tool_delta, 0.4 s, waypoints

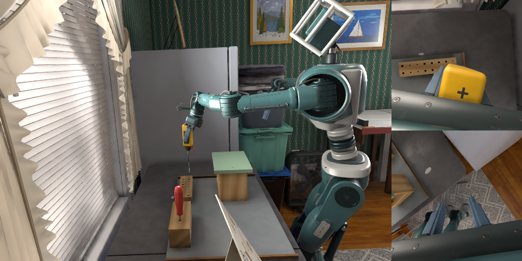R 397 332 1646, -34 93 -12, 37 25 90, 44. L -56 360 1353, -35 93 11, 31 1 95, 42. Base. Camera 1351, -1 23 97, 100 4 0

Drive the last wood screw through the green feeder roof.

R500500500 L454444374501500498490 B500500500
